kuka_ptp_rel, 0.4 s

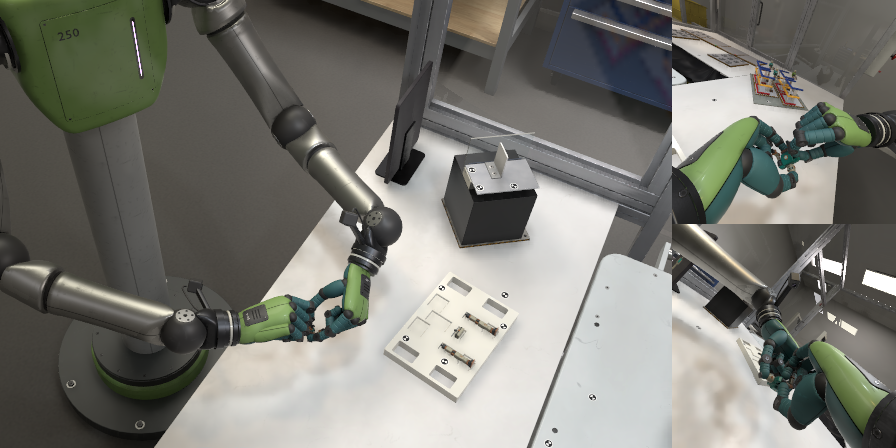R joints 46 15 -57 65 118 -30 -83, 632 98 101, 30 60 -74, 19 72 66, 0, tips 18 35 106, 19 56 107, 6 45 63, -10 43 56, -22 42 50. L joints 32 17 -13 69 78 -65 1, 629 108 97, -21 -81 -55, -97 26 -1, 21, tips 15 -21 124, 16 -69 125, 6 -45 63, -10 -43 56, -22 -42 51. Camera 1221 -334 1241, -51 41 -76, 57 82 6

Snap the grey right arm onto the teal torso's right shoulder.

R: PTP_REL {A1 0.43, A2 -0.57, A3 0.84, A4 -1.68, A5 0.36, A6 -1.23, A7 -0.85}
R: GRIP(0.4)
L: GRIP(5.7)
